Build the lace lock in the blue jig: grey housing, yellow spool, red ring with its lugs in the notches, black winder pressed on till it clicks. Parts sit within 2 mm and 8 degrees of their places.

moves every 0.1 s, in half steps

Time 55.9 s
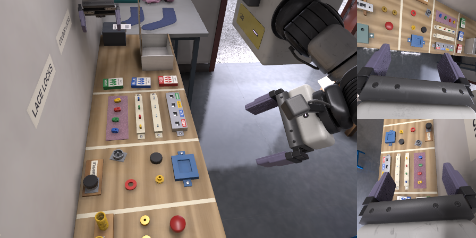C545 R448588436520557420403499475094e481573541 L542583324434572520491467594094e641594323

hold
R500496500 L500496500
R500484500e500484500 L500484500e500484500
R500468500e500468500 L500470500e500468500
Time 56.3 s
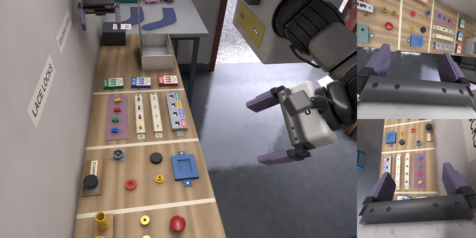C545 R448585436520557420403499475094e481572541 L542580324434572520491467594094e641592323

R500456500e500458500 L500458500e500460498
R500454500e500458500 L500452500e495460494
R500458500e500462498 L500458500e496462498
R500462500e500462498 L500460500e500460500
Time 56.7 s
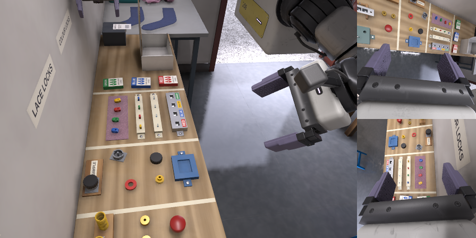C545 R448576436520557420403499475094e481563541 L542570324434573520492467594094e640584322

R500462500e500460500 L500462500e500460500
R500460500e500460500 L500462500e500462500
R500462500e500462500 L500462500e500462502
R500460500e500460500 L500460500e500458502
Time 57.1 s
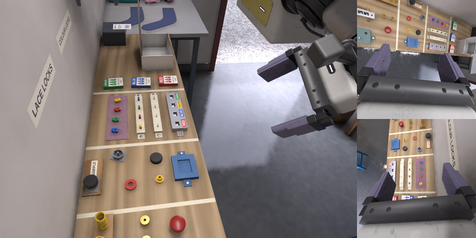C545 R448567436520557420403499475094e481554541 L542562324434572520491467594094e641575322

R500458500e500458500 L500458500e500456500
R500460500e500458500 L500460500e500458500
R500468500e500464500 L500468500e502462504
R500482500e500476500 L500482500e505474506
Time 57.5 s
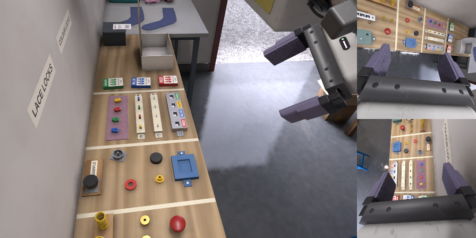C545 R448559436520557420403499475094e481545541 L542554324434572519491467594094e641566323

hold
hold
hold
hold
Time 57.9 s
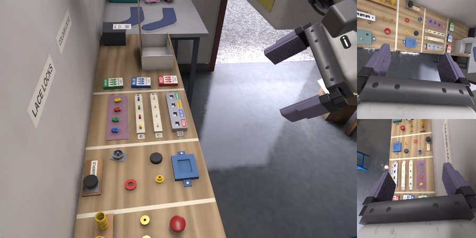C545 R448559436520557420403499475094e481544541 L542554324434573520491467594094e641565323

hold
hold
L498500500502500502500
L492500503504502504500
L487502507507504507500
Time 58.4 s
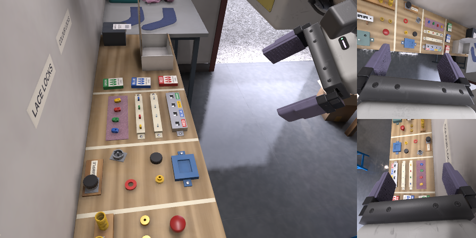C545 R448559436520557420403499475094e481544541 L541554325433571522493465593094e641565323

L483502510509504511500
L479502510512504515500
L473500513514506517500
L467500516518506520500
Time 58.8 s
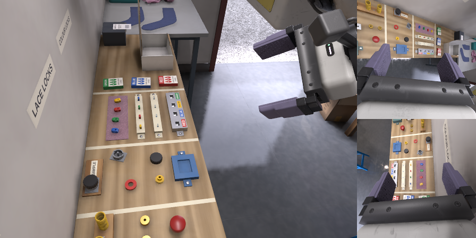C545 R448559436520557420403499475094e481544541 L536554328426560531501455590094e639569324

L464498516520506522500
L462498516523504526500
L458496517525504527500
L453494515527504529500e479532506
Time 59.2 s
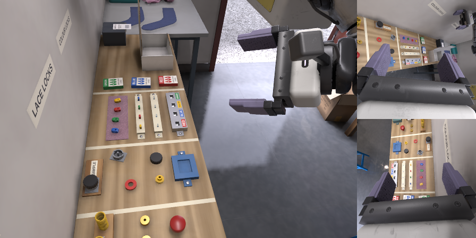C545 R448559436520557420403499475094e481544541 L527554331418538543515441580094e635576325

L449492514532500531500e477532507
L447492512534498533500e473538509
L445492510534496533500e467542510
L442492506535492530500e463542510
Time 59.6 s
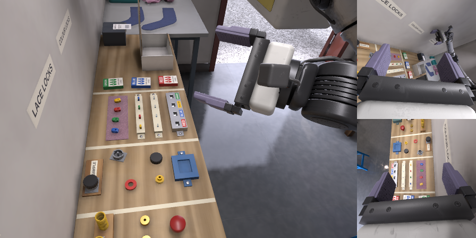C545 R448559436520557420403499475094e481544541 L515552334412506547529429564094e629583326

L440496502539490530500e461542510
L437502499541488528500e457542511
L433508497541484522500e451542511
L429514498542482518500e449540512
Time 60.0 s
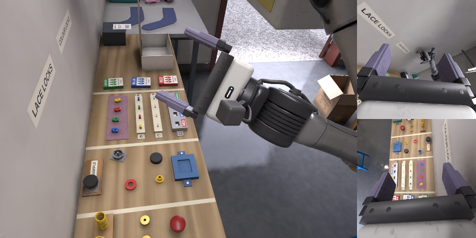C545 R448559436520557420403499475094e481544541 L502552334409479537538419546094e619593329

L428524502542480514500e445536514
L424536504541478508500e443534514
L421546511540478500500
L418556519538480494500
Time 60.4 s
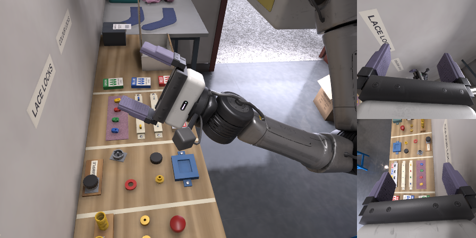C545 R448559436520557420403499475094e481544541 L483561335407465510536410523094e606601332

L419562529535480488500e433526513
L420572539532480480500e433518511
L425580550527482473500e433514509
L428586560521486468500e431510510
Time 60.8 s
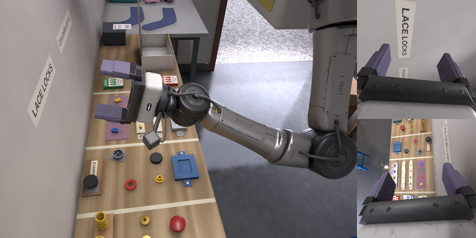C545 R448559436520557420403499475094e481544541 L466578345403480490520402505094e591606335

L433590566514488462500e426504508
L437592567507488457500
L447596566501490452500
L457596565492494449500e423484498
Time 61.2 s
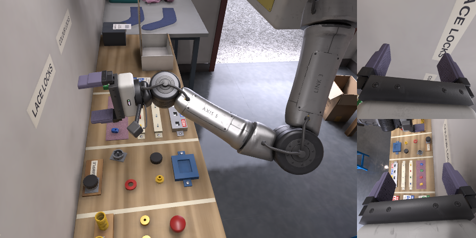C545 R448559436520557420403499475094e481544541 L454596357402508481491400502094e574607338

L470592562486496445500e423478496
L482588554482498446500e428478500
L493582549478500446500e432476501
L505576542474502446500e436474501
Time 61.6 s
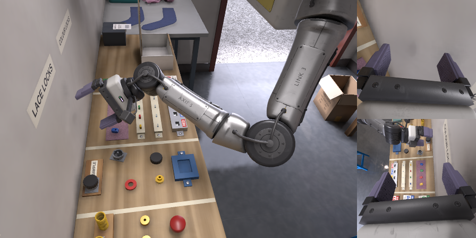C545 R448559436520557420403499475094e481544541 L450617370415547474449416516094e558602338

L513566531472502449500e440472502
L518558518471502451500e444470502
L521550510471502453500e448470502
L524540501471502455500e454472503
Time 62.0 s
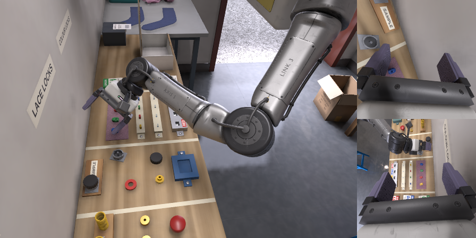C545 R448559436520557420403499475094e481544541 L454629374436567462423445533094e546596338

L526530495469502459500e460472502
L525522489472502463500e464472502
L525518485474502467500e468474501
L522512483477500470500e472476501
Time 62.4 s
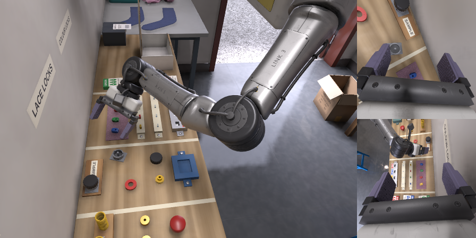C545 R448559436520557420403499475094e481544541 L459634371455572448413476542094e538590339

L520506484477500474500e474480501
L517502486482500478500e478482500
L515500486486498481500e484486502
L511500489488498485500e488488501
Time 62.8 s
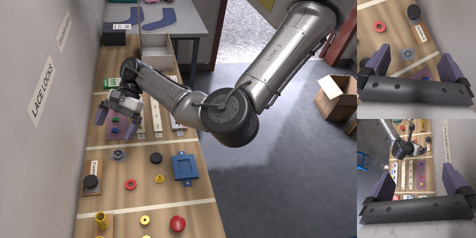C545 R448559436520557420403499475094e481544541 L463635368467571438410496543094e534586339

L507500491491500491500e492492501
L504500496495500494500
L502500498
hold
hold
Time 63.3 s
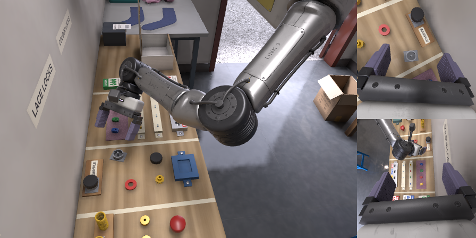C545 R448559436520557420403499475094e481544541 L464635367469570436410500544094e532585339

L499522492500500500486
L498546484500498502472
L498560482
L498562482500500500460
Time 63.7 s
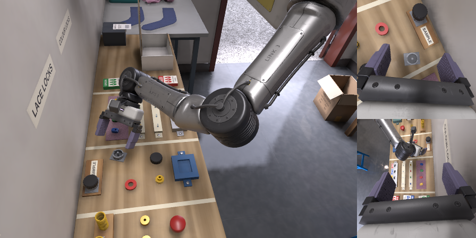C545 R448559436520557420403499475094e481544541 L463643364469570436410500543090e534587340

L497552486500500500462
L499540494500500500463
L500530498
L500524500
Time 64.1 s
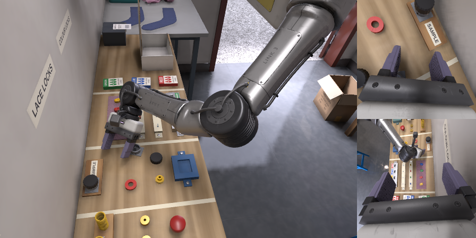C545 R448559436520557420403499475094e481544541 L463652362470570436410500543054e535591343

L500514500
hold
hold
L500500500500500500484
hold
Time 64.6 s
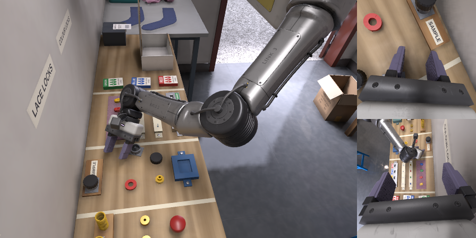C545 R448559436520557420403499475094e481544541 L463654362469570436410500543044e535591343

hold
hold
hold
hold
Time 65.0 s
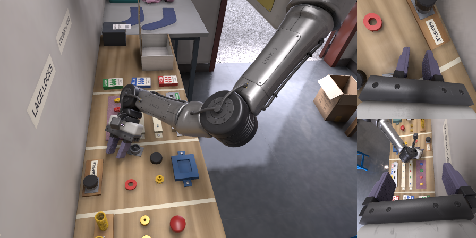C545 R448559436520557420403499475094e481544541 L463654362469570436410500543028e535591343

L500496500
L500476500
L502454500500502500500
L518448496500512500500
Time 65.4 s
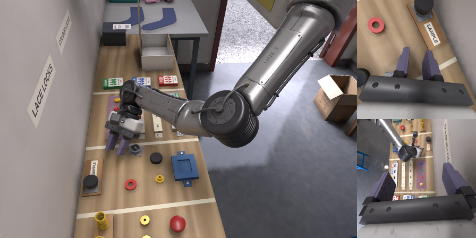C545 R448559436520557420403499475094e481544541 L463649363469570436410500543028e535589341

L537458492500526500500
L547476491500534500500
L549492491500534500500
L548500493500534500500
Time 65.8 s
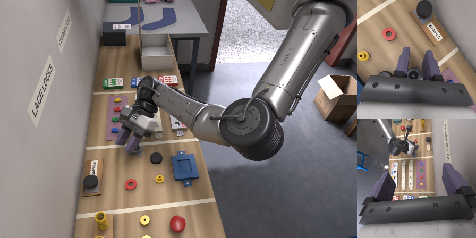C545 R448559436520557420403499475094e481544541 L473643361455570444422500562028e544584329

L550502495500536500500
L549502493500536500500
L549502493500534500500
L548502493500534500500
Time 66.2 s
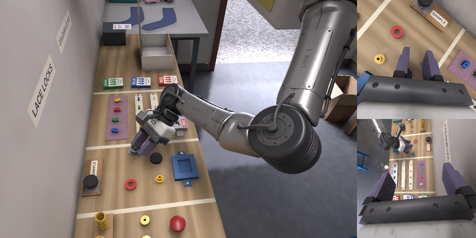C545 R448559436520557420403499475094e481544541 L483643360442570458441500581028e555579319

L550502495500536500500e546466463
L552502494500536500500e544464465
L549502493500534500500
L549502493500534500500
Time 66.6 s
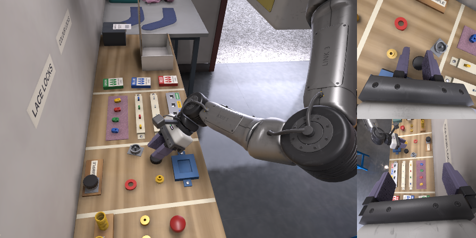C545 R448559436520557420403499475094e481544541 L495644358433570475465500594028e565572311

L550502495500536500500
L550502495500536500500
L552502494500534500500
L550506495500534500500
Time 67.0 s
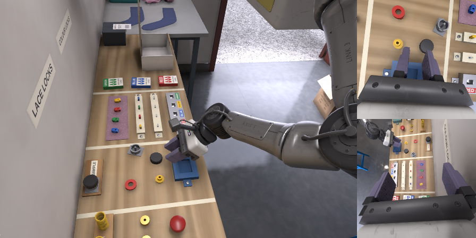C545 R448559436520557420403499475094e481544541 L506644357429570493491500600028e576564306

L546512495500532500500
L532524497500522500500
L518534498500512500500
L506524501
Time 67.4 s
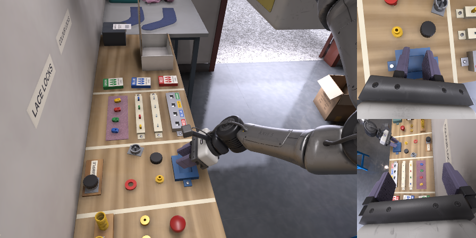C545 R448559436520557420403499475094e481544541 L513649356429570506509500600028e581562305

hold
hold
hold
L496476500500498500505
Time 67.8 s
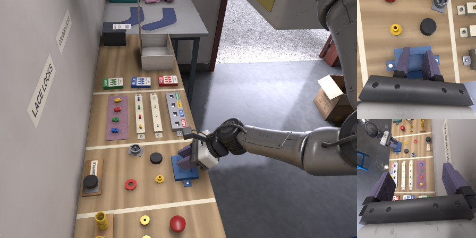C545 R448559436520557420403499475094e481544541 L513650357429570506509500600028e581563305

L490456503500492500509
L471460509500472500500
L450476520500452500510
L437490527502442500500
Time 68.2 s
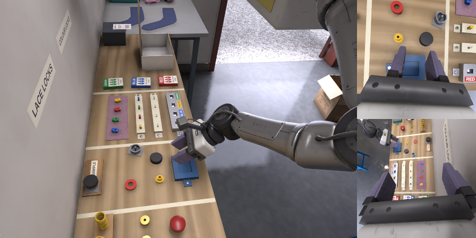C545 R448559435520557420403499475094e481544541 L507642358429570492489500599041e577564306

L437496527500440500505e416564543
L440500525500440498500
L438500525500438498504
L441500527500438500500
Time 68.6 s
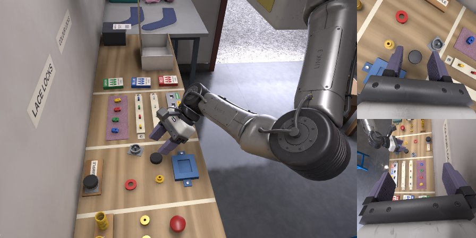C545 R448559435520557420403499475094e481544541 L494642364441571462446500584050e559578317

L441502529500438500504
L444506526500440500500
L448510524500446500505
L460512520500458500500
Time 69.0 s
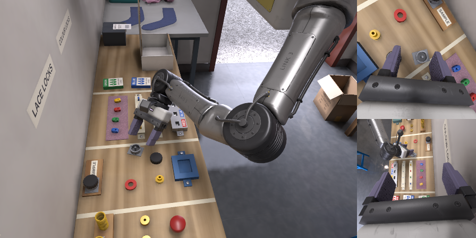C545 R448559436520557420403499475094e481544541 L481643370463571440415500552059e544590333

L473510515500472500500
L487506505500486500500
hold
L500500498500500500500
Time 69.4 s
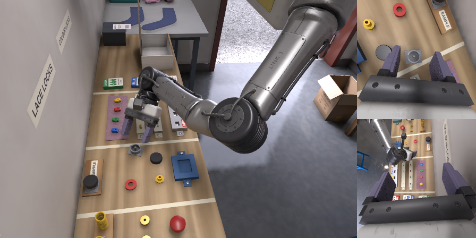C545 R448559436520557420403499475094e481544541 L477645372472571436408500540059e540592340

hold
L500502498500500500495
L495516489
L492530479500500500490
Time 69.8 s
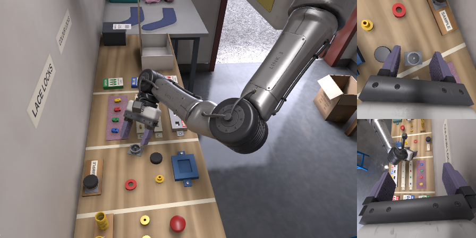C545 R448559436520557420403499475094e481544541 L477647370472571436408500540054e540593340

L494534483
L497530492500500500494
L500526500
L500522500
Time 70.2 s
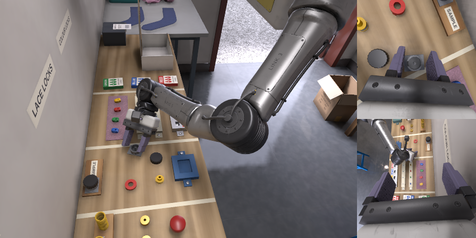C545 R448559436520557420403499475094e481544541 L476653368472571436408500540044e541594341

L500512500
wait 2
L500500500500500500484
L500500500
hold
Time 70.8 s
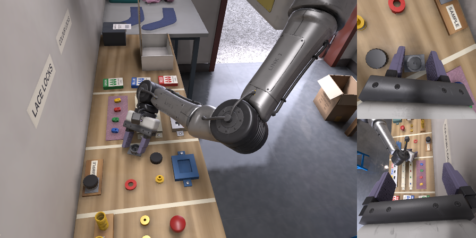C545 R448559436520557420403499475094e481544541 L476654368472571435408500540044e541595341

hold
hold
hold
L500486500
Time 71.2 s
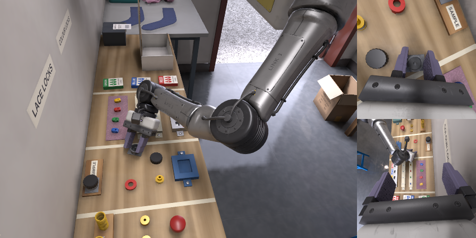C545 R448559436520557420403499475094e481544541 L476654368472571435408500540032e541595341

L500464500500500500495
L508450495500508500500
L521454490500522500500
L533468486498530500500
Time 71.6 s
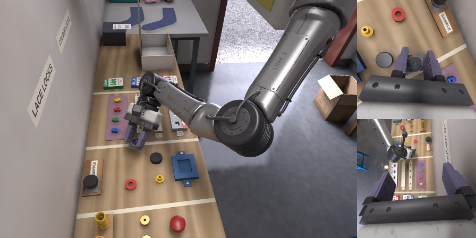C545 R447559436520557420403499475094e481544541 L478645367467571438412500547032e543591335

L537484486498534500500
L535496488500536500500
L535500486500534500500
L537502486500534500500
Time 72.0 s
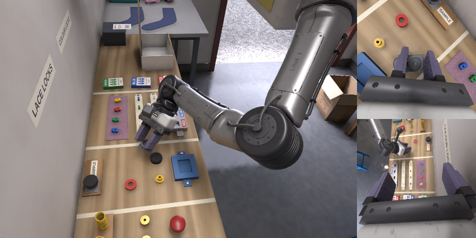C545 R448559436520557420403499475094e481544541 L486643365452571448427500568032e551585325

L537502488500536500500e540464457
L535502488500536500500
L535502488500534500500
L537502488500534500500
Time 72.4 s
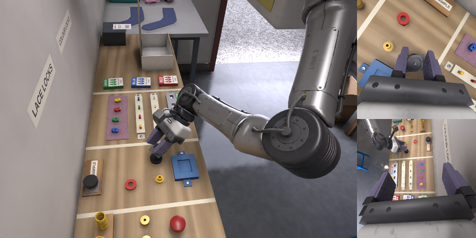C545 R448559436520557420403499475094e481544541 L494643362440571463448500585032e560578316

L539502488502536500500
L537500488502536500500
L535500488500534500500
L537502490500534500500
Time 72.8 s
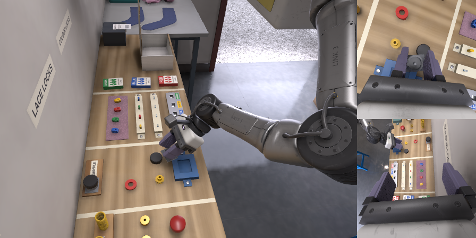C545 R448559436520557420403499475094e481544541 L502644359432571480472500596032e571570309

L537502490500536500500
L539504488500536500500
L537508488500534500500
L531518491500526500500
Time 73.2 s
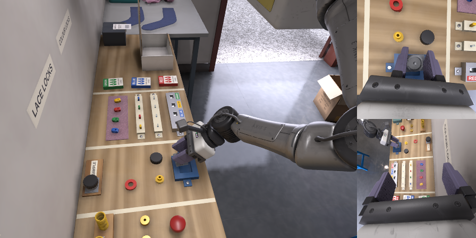C545 R448559436520557420403499475094e481544541 L511645357430571499499500600032e580562305

L518530496500516500500
L506530499500508500500
hold
hold
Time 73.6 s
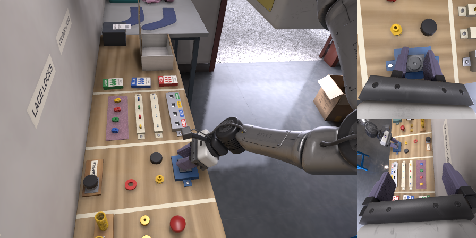C545 R448559436520557420403499475094e481544541 L513650357430571505507500600032e581563305

hold
L500500500
hold
L502504500500498500500
L504506500
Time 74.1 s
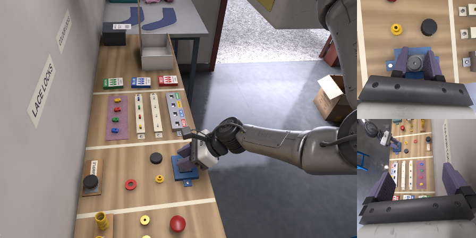C545 R448559436520557420403499475094e481544541 L513650356430571504506500600032e581563305

L502506502
L500508500
L500508500
L500508500
